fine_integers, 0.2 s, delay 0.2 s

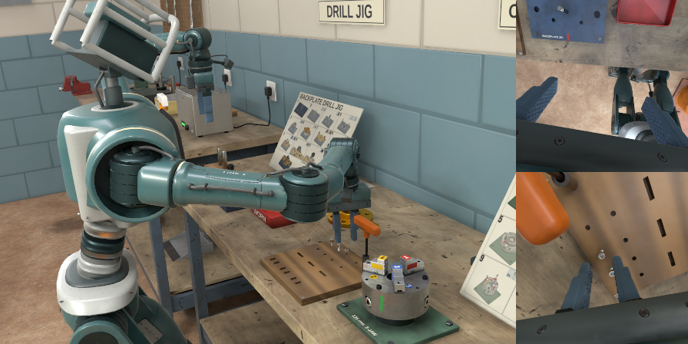R 511 -109 67, 0 -1 -100, -99 11 0, 28. L 269 318 312, 0 0 -100, 0 -100 0, 110. Base. Camera 48 -1234 628, 22 93 -31, 97 -25 -7
51099,-10904,6653,20962,-23340,50,2774,26930,31798,31158,31402,31,21,11000,0,0,0

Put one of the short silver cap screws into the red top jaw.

51045,-10933,6042,20969,-23347,52,1874,26926,31796,31158,31400,31,20,11000,6,8,1
